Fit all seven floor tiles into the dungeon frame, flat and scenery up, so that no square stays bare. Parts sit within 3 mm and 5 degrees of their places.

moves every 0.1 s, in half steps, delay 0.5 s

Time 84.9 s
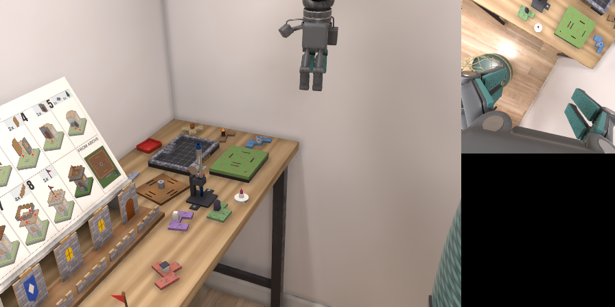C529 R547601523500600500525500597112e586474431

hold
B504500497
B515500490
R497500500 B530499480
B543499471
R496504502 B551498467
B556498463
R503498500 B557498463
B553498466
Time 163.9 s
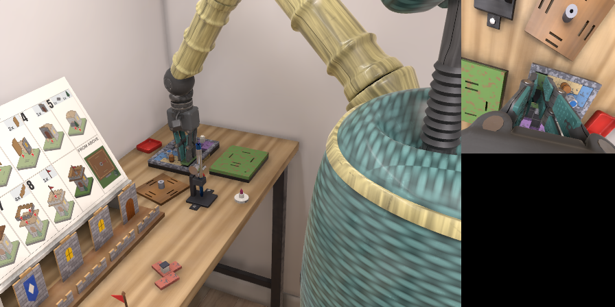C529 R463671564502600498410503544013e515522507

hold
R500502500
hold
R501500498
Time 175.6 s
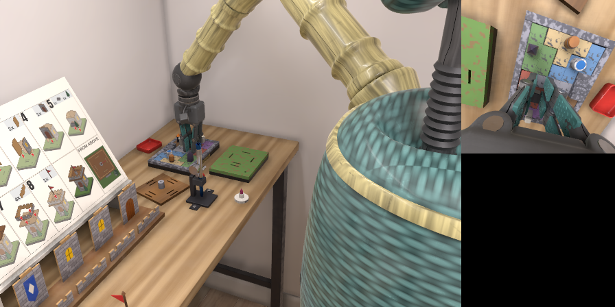C529 R465675584500600500410500544022e524532521

R505458494
R508448486500500500511
R513438480
R519434472500500497521
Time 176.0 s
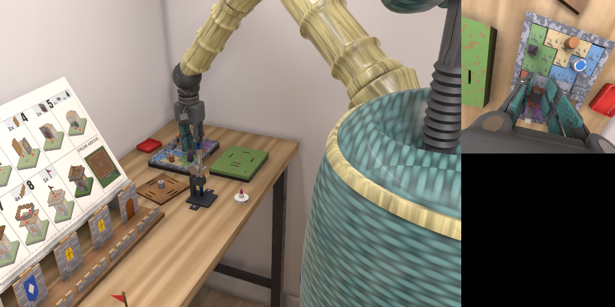C529 R465674583500600500410500544025e524532521

R522432469
R521434470500500500512
R517438475e525454469
R513446480498500499512
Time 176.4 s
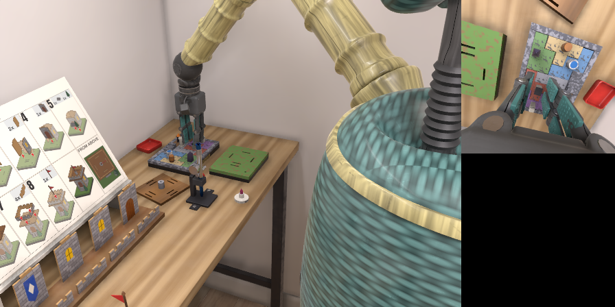C529 R466665582499600500410499544034e528526518

R507460488
R504472495
R501486498
hold
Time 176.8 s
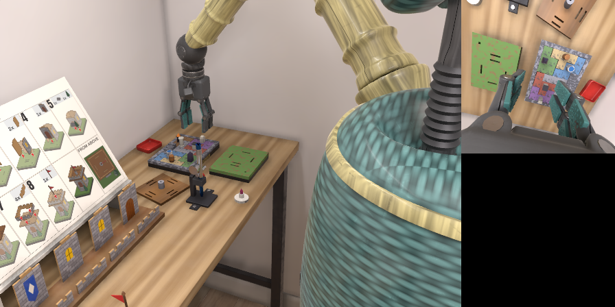C529 R471649575499600501410499544059e535512510

hold
hold
hold
hold
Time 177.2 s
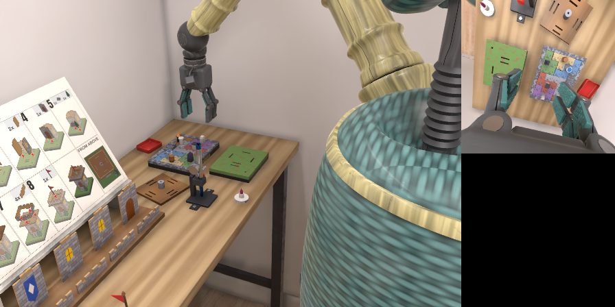C529 R472642573500600500410500544070e538508507

hold
hold
hold
hold
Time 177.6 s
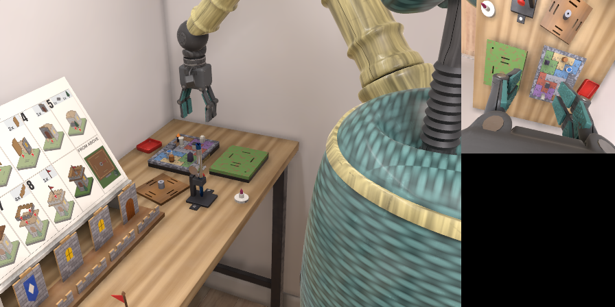C529 R472642573500600500410500544070e538508507

hold
hold
hold
hold
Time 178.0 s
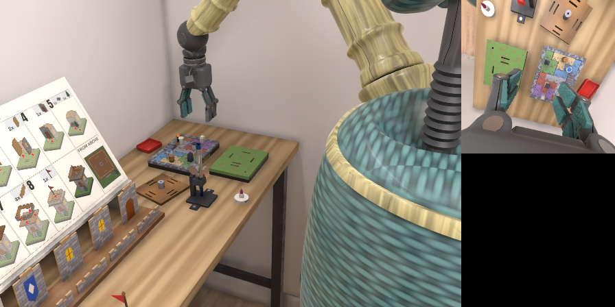C529 R472642573500600500410500544070e538508507

hold
hold
hold
hold
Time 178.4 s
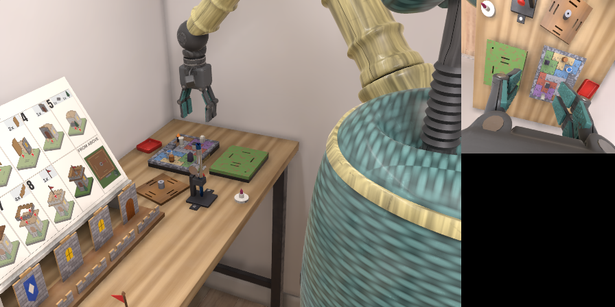C529 R472642573500600500410500544070e538508507

done
